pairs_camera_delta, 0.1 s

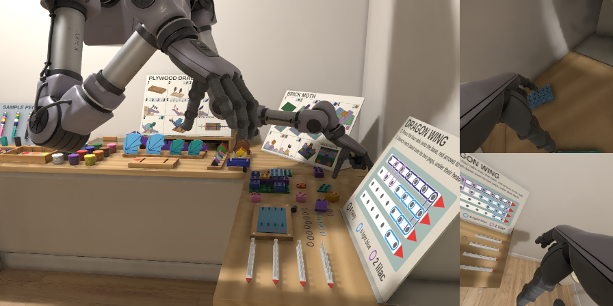R -19 -42 601, 1 97 24, 88 11 -47, 96, tips 15 -12 123, 26 105 124, 5 106 125, -16 106 122, -40 102 103. L 394 73 1208, 1 97 24, -99 -2 15, 69, tips 15 11 123, 26 -103 125, 5 -43 74, -11 -40 66, -27 -37 59. Base. Camera 414, -1 -97 -25

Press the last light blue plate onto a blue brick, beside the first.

R: position x=+0 y=+0 z=+0 thumb thumb_x=+0 thumb_y=+0 thumb_z=+0 index index_x=+0 index_y=+0 index_z=+0 middle middle_x=+0 middle_y=+0 middle_z=+0 ring ring_x=+0 ring_y=+0 ring_z=+0 | L: position x=+11 y=-5 z=-2 grip=-18 thumb thumb_x=+0 thumb_y=-14 thumb_z=+1 index index_x=-1 index_y=+13 index_z=+1 middle middle_x=+0 middle_y=+0 middle_z=+0 ring ring_x=+0 ring_y=+0 ring_z=+0 little little_x=+0 little_y=+0 little_z=-1 | base forward=+0 left=+0 turn_left=+0.0
